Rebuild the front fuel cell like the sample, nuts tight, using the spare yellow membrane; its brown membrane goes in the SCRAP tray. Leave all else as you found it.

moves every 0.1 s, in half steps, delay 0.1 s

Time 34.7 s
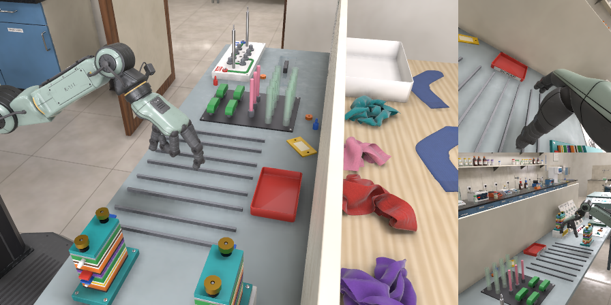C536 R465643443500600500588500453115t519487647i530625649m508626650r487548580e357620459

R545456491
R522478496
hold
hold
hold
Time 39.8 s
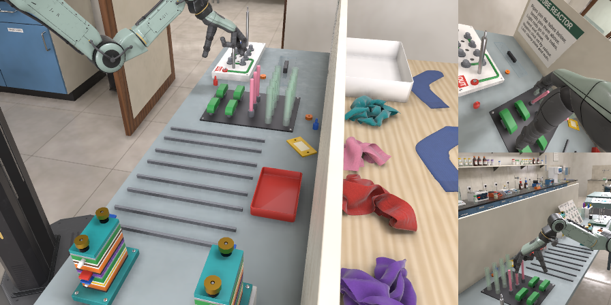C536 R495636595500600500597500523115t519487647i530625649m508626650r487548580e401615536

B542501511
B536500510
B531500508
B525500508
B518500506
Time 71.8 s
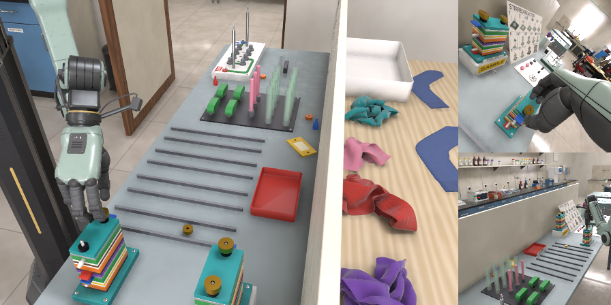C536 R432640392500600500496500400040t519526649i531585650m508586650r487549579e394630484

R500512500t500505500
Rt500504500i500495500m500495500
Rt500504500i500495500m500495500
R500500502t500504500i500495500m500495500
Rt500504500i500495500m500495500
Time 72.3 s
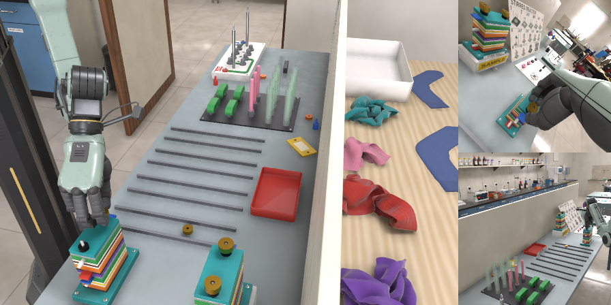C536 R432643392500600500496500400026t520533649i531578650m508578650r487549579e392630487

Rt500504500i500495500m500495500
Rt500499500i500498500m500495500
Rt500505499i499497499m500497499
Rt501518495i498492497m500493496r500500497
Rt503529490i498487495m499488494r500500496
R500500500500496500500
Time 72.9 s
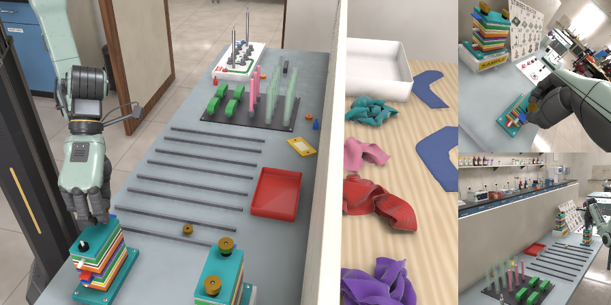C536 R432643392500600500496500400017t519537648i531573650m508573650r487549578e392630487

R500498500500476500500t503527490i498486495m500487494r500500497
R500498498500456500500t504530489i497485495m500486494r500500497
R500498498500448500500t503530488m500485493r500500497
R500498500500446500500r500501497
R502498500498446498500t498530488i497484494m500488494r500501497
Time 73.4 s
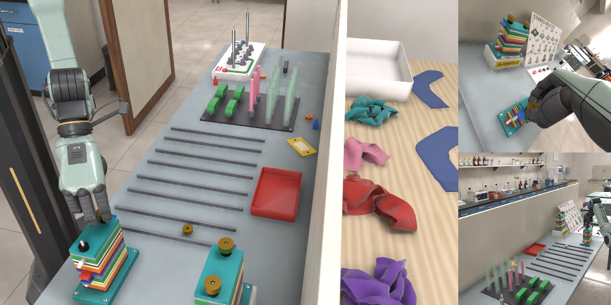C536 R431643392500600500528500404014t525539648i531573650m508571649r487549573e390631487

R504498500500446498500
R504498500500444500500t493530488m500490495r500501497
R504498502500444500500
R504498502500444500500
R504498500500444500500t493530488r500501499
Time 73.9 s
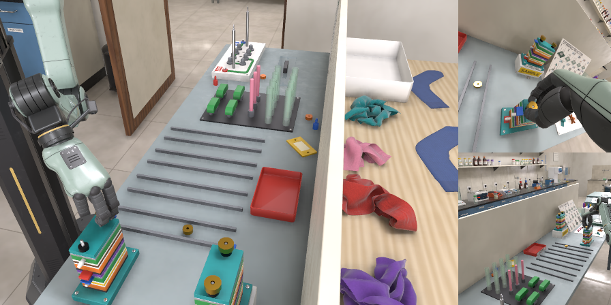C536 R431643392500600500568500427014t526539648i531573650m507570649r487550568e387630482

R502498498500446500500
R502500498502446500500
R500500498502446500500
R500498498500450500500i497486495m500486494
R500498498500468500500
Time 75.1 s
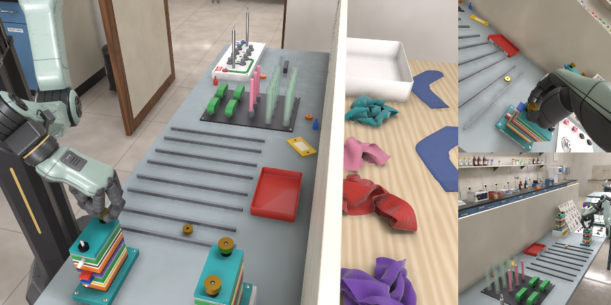C536 R432643392500600499599500485017t520537649i531573650m508573650r487551567e387625467

Rt499500500m500501500
Rt500498500i499503500m500503500
Rt500494499i499507499m500508499r500499503
Rt500492499i499511499m500511499r500498507
Rt500494500i500507500m500507500r500497508
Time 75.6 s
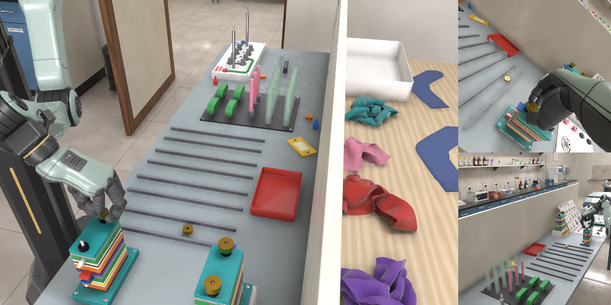C536 R432643392500600499599500484029t520532648i531579649m508580649r487551569e387624467

Rr500499507
Rt500500501r500500505
R504500498i500499500m500499500r500500503
R519500483
R534498468r500500501
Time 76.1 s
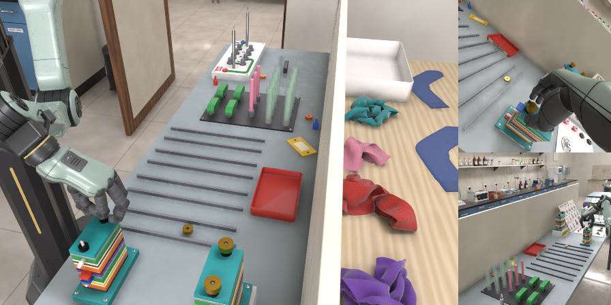C536 R432643391500600500599500484037t520528649i531584650m508584650r487549579e387624467

R540500473
R543500487
R539500511t502507499
R530498528t504507499
R511500541t506506499
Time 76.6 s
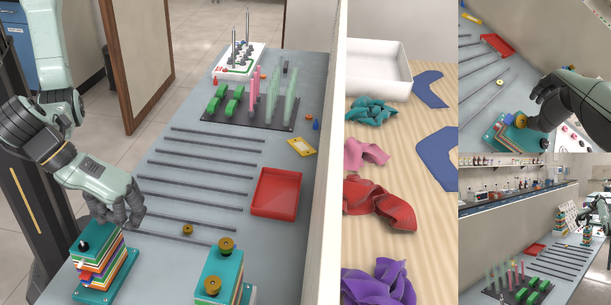C536 R442643388500600500599500485038t514527648i531584650m508584650r487549580e391622462

R491502543t508502500
R472502530t507497501
R459502513t505494501
R459504491t502492502
R466502472t498490502
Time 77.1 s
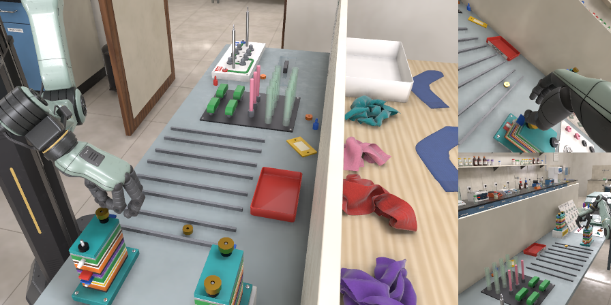C536 R438643395500600499599500485030t526535647i531584650m508584650r487549580e390625469

R487502463t494491501
R507500458500500500500t490494500
R526500470t489501500
R539500487t492506499
R539500511t496508499
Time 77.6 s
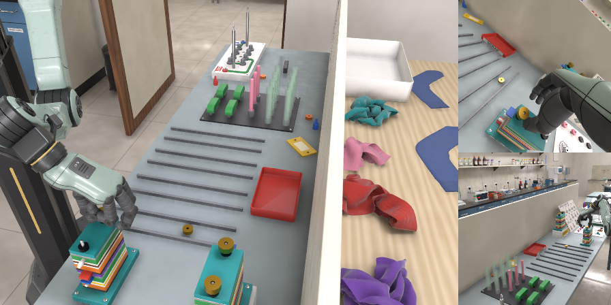C536 R438643387500600500599500484046t517519649i531584650m508584650r487549580e390622463

R530498528t501509499
R511498539t505509500
R491502541t509506501
R472504532t510499502
R459504517t509493502
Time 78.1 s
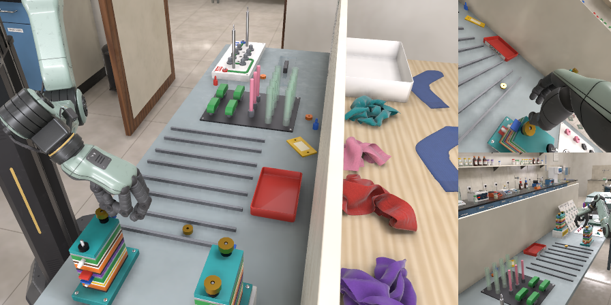C536 R442642394500600499599500485027t515538647i531584650m508584650r487549580e391624466

R458504495t505488502
R464504471t500486502
R485502461t496487502
R505500458t491491501
R526500470t490499500
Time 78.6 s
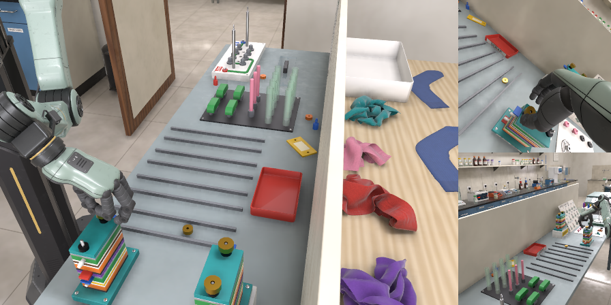C536 R435643390500600500599500484044t527521650i531584650m508584650r487549580e389624466

R539500487t492505499
R539500511t495508499
R532500526t500510499
R518500523t505511499
Rt510509500
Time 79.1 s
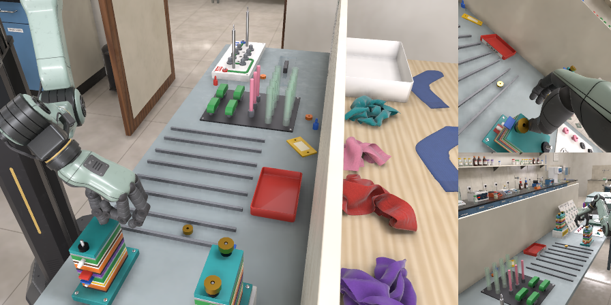C536 R443643388500600500599500485042t509523648i531584650m508584650r487549580e392622463

Rt510504500
Rt509500501
Rt507498501
R498502506t505496501
R493502520t503495501
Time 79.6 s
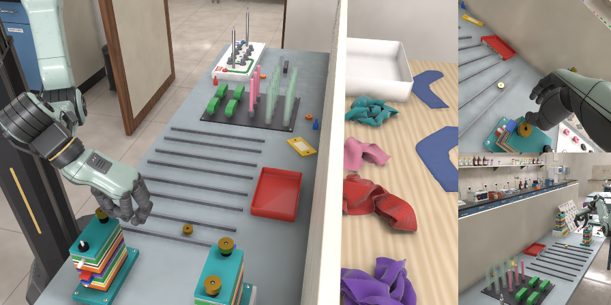C536 R444643390500600500599500485031t521534648i531584650m508584650r487549580e392622464

R482500531t501494501
R468500526t500493501
R461502511t499491501
R461502489t497491501
R468500472t495492501
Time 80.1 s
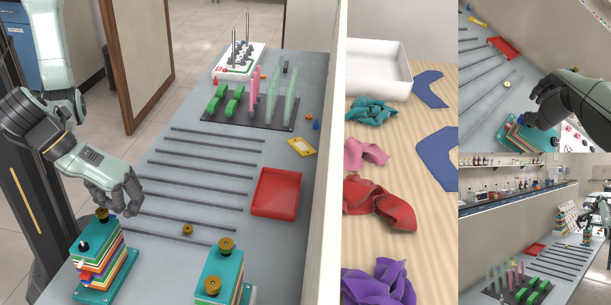C536 R438643395500600500599500485036t525530649i531584650m508584650r487549580e389625469

R489500461t493495500
R509500461t492499500
R528500474t495502499
R539498491t497505500
R535498512t501506500
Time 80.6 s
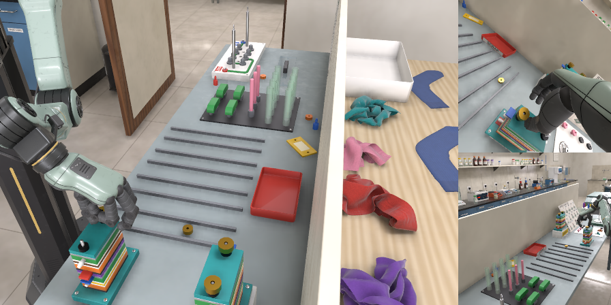C536 R439643387500600500599500484044t516521649i531584650m508584650r487549580e390622463

R528498528t504508500
R511500539t507508500
R491502543t511504500
R472504534t511498501
R459504515t509492501
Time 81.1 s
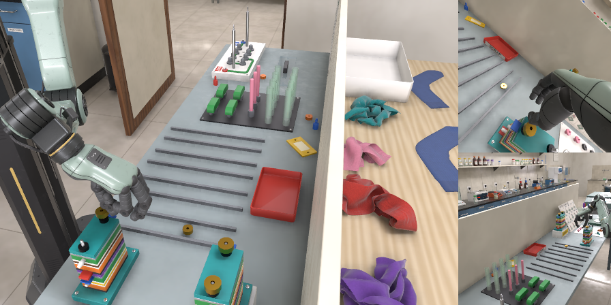C536 R442642394500600499599500485028t518537647i531584650m508584650r487549580e391624467

R457504491t504490502
R466502472t499489502
R487500461t495491501
R507500460t492495500
R526500472t491502499
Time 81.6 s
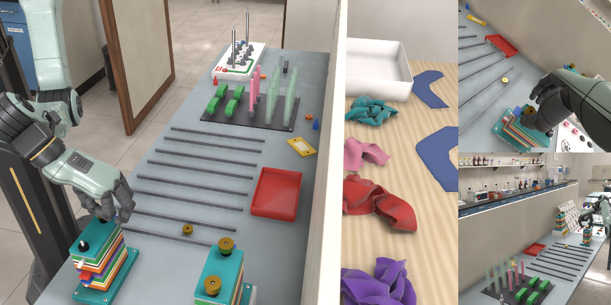C536 R435643390500600500599500484045t527521649i531584650m508584650r487549580e389623465

R539500489t493507499
R539500511t496510499
R530498528t501510500
R511500539t505508500
R489500539t506504500
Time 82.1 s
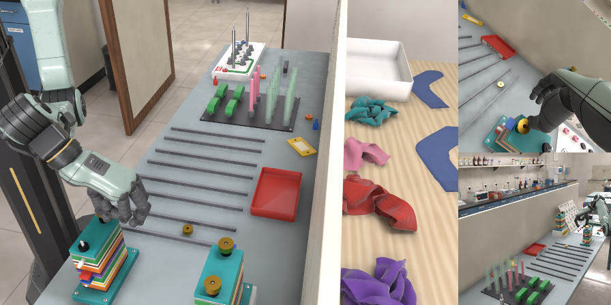C536 R444643390500600500599500485035t514530648i531584650m508584650r487549580e392622464

R470502528t505499500
R459502511t503496501
R461502489t500494501
R466500474t497493501
R469498478t493495501
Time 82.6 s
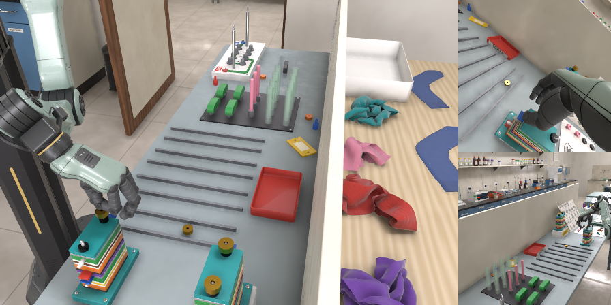C536 R436643394500600500599500484036t526529649i531584650m508584650r487549580e389625468

R474498492t493500500
R484500501
R494500504t500501499
R500500504
Rt501501500
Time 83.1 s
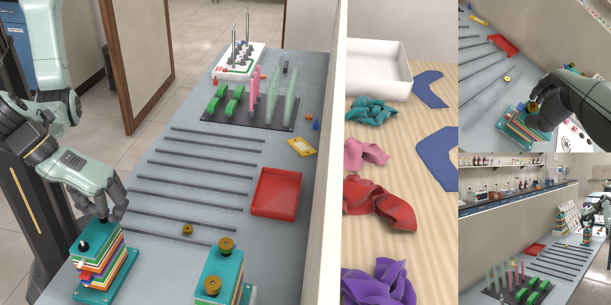C536 R432643392500600500599500484038t519527649i531584650m508584650r487549580e387624467

R500500500500502500500
R500498500500512500500
R500496500500524500500
R500496500500528500500
R500498500500530500500
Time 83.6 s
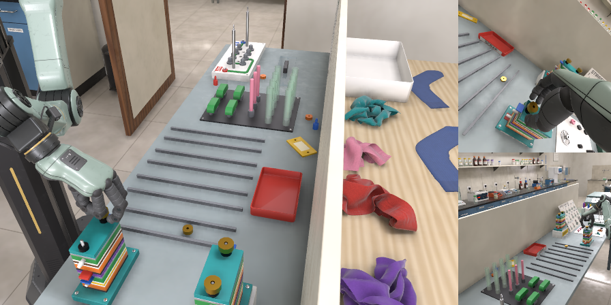C536 R432642392500600500597500475037t519528649i531584650m508584650r487549580e387625469

R500498500500530500500
R500496500500528500500
R500496502500528500500
R500498502500528500500
R500500500498516500500
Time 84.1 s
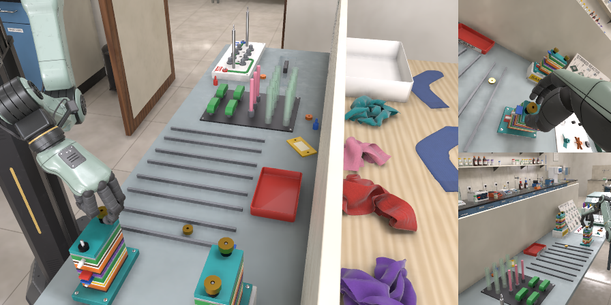C536 R432642392500600500585500447037t519528649i531584650m508584650r487549580e387628475

R500500500498504500500
hold
Rt500502500m500499500
Rt500505500i500496500m500495500
Rt500505500
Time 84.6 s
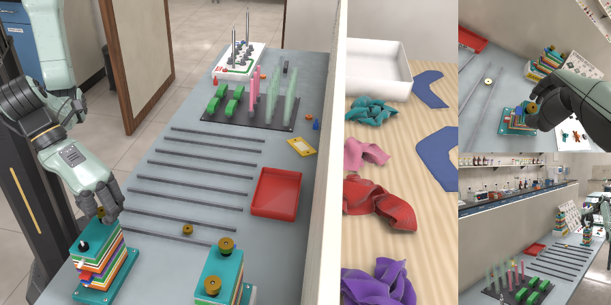C536 R432642392500600500582499443036t519529649i531584650m508583650r487549580e387628477

Rt500505500i500496500m500495500
Rt500504500i500496500m500495500
Rt500504500i500496500m500495500
Rt500504500i500496500m500495500
Rt500499500i500496500m500498500
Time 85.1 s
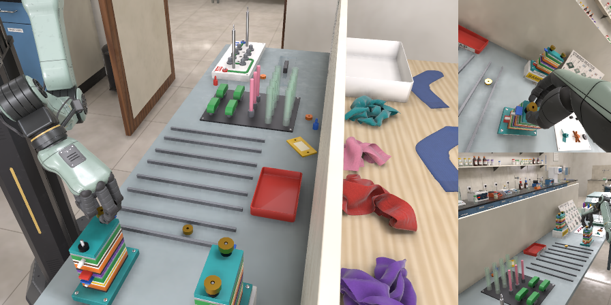C536 R432642392500600500582499443022t519535649i531577650m508576650r487549580e387628477

Rt500499500i500496501m500501500
Ri500496500
Rt500502500i500499500m500499500
Rt501507498i499499499m500496499r500500499
Rt501509498i499498499m500495499r500500496
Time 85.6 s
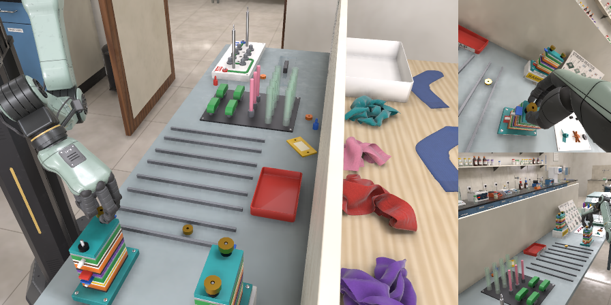C536 R432642392500600500582499443021t519535649i531573650m508575650r487549580e387628477

Rt501509498i499497499
R500498500500498500500t500509498i500495498m500495498r500500496
R500498500500486500500t500510497i499494498r500500497
R500500500500474500500r500500497
R500500500500470500500t501510497i499496499r500501497
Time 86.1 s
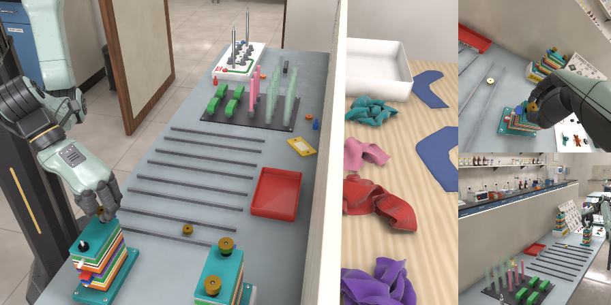C536 R432641392500600499586499449018t519537648i531573650m508574650r487549574e387628476

R500500500500468500500t501512497i499495498m499494497r500501497
R500498500500470500500t502513497i499494498r500501497
R500498500502472500500t502515496i499493498m500493497r500501497
R500498500502474500500
R500496500500476500500r500501498
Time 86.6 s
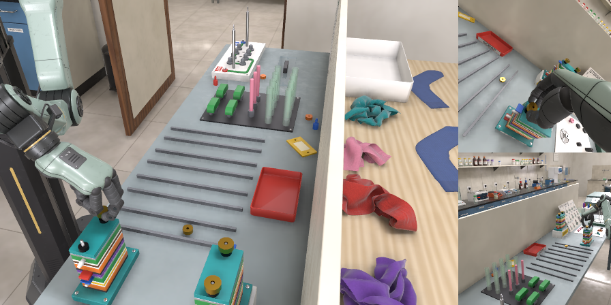C536 R432641392500600500597500476017t519537648i531573650m508573649r487550569e387625469

R500494500500486500500
R500492500
hold
hold
hold
R500488500t501509498i499495499m500496499r500501500
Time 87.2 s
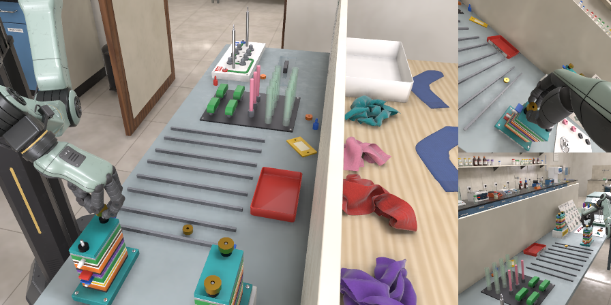C536 R432640392500600500599500484017t519537648i531573650m508573649r487551567e387624466

R506478506
R530482530500502500500
R556490554500504500500i499495498
R569500567500506500500t501511497m499495498
R567512567500506500500t501512497i499494498m499494498
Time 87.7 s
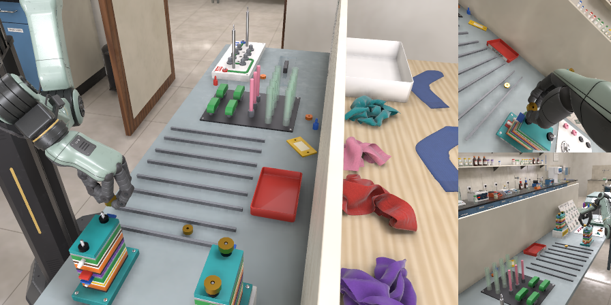C536 R438637398500600500599500483018t519537649i531573650m508574650r487552567e389625469

R558538560500506500500t501514496i499493498m500493497
R547562549
R533580538500504498500
R524588530500504498500
R518592525500504498500
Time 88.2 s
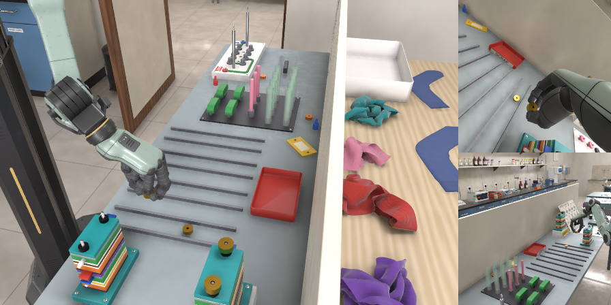C536 R453649413500600500597500478017t519537648i531573650m508573650r487552567e390630485

R516590523
R511582517500502500500
R507572511
R504564504
R500556502
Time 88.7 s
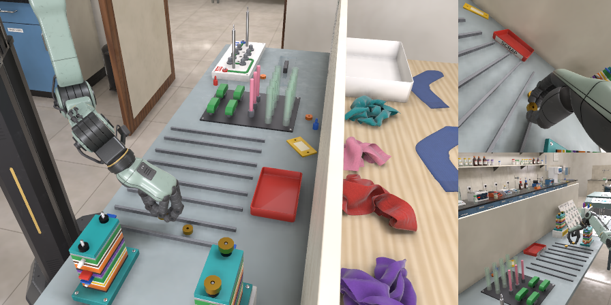C536 R457672418499600501597501475017t519537648i531573650m508573650r487552567e387632495

R500532500
R500510500
hold
Rt502509497i499495498m499496498
Rt501507498i499496499m499497499
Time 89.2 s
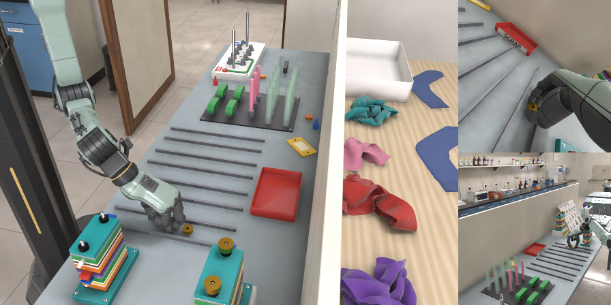C536 R457680419500600500597500475017t519537648i531573650m508573650r487552567e386633496

Rt500503500i500499500m500499500
Rt499500500i500501500m501500500
Rm501501500
Rt500500499i500501500
Rt500499500i500501500m500501500
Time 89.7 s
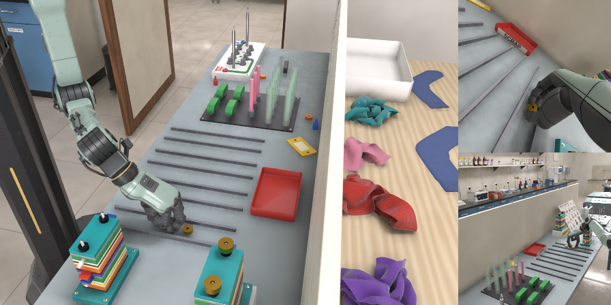C536 R457680419500600500597500475020t519535649i531574650m509575650r487552567e386633496

Rt500497500i500503500m500503500
Rt501493500i500508500m500508499r500498503
Rt501493500i500509500m500509499r500497507
Rm500506500r500497508
Rr500499507
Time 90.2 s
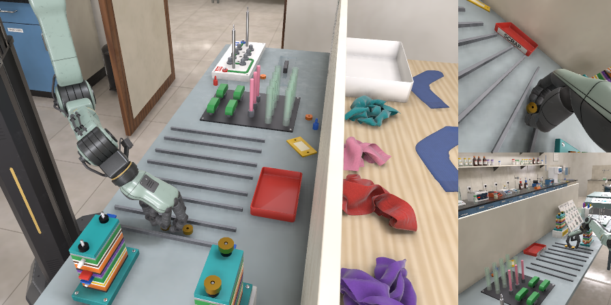C536 R457680419500600500597500475034t520529648i531582650m509582649r487550571e386633496

Rr500500505
Rr500500503
hold
Rr500500501
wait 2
R500486500t500498500i499502500m500502500
R500466500
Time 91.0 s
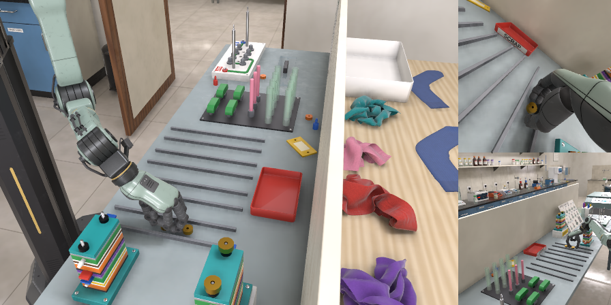C536 R457680419500600500597500475039t520527648i531585650m509585650r487549579e386633496

R496434498t500495500i500505500m500505500
R493408491t500498500i500501500m499502500
R487398483500502500500t500496500i500504500m499504500
R482400475t500494500i500506500m500506500
R476400468t500491500i500509500m500509500
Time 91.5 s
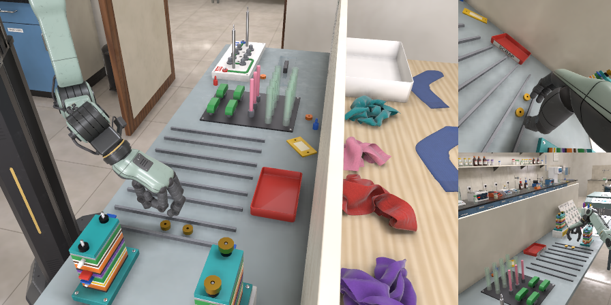C536 R455661417500600499597500475047t519523648i531589650m508589650r487549579e388632492

R472404464t500492500i500507500m500507500
R461420451500500500500
R448440436500500498500t500498500
R439466424
R435488419
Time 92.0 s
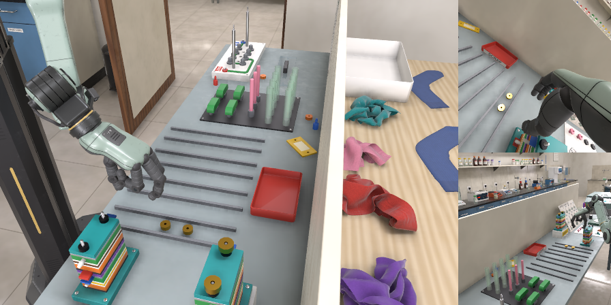C536 R446638405501600499597498475066t519514649i531598650m508598650r487549579e391628476

R443498430
R454500445
R467500460
R478500472
R489500485
